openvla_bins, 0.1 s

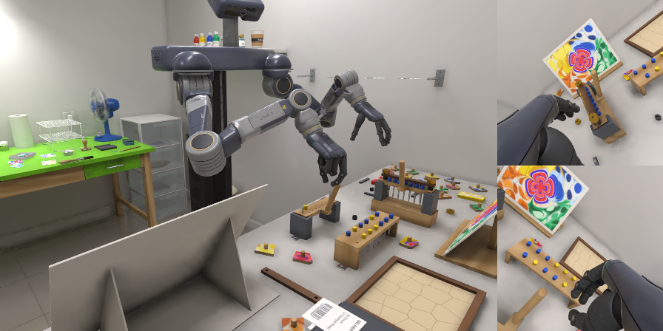R 233 41 921, 0 95 30, 73 20 -66, 13, tips 15 33 124, 24 61 125, 6 61 125, -10 40 65, -21 38 57. L 433 -92 1169, 1 96 29, -71 -20 67, 96, tips 15 12 123, 21 -106 124, 4 -106 125, -13 -107 122, -28 -104 102. Base. Camera 509, -1 -96 -29

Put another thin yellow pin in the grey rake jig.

139 133 114 128 128 128 36 128 128 128 128 128 128 128 128 128 128 128 128 128 128 128 128 128 128 128 128 128 255 128 128 128 128 128 128 128 128 128 128 128 128 128 128 128 128 128 128
